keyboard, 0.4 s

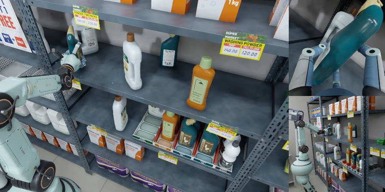R -350 570 937, 4 -1 100, 100 -7 -4, 65, tips 0 -35 151, 34 25 145, -39 20 145. Base. Camera 1071, 0 69 72, 100 0 0

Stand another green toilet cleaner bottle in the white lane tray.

> d16 s11 e14 x15
